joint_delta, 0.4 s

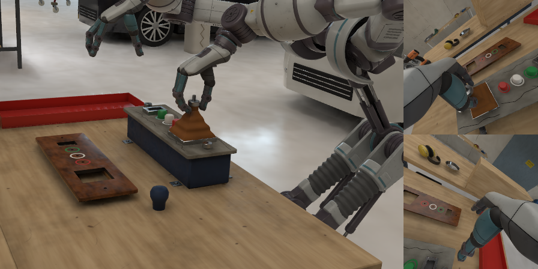R joints 126 30 -74 97 -119 91 -117, 822 -17 290, 0 0 -100, 100 0 0, 119, tips 21 -14 152, 30 130 154, 6 130 155. L joints -7 122 41 130 67 -63 84, 654 267 196, 0 0 -100, -98 -19 0, 33, tips 22 -31 153, 30 -85 154, 5 -83 154. Torso joints 348. Base. Camera 1107 1713 606, -30 -90 -31, -95 30 6

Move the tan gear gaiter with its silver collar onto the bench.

L500500500500500500500487t500494500i500507500m500508500 B500500500
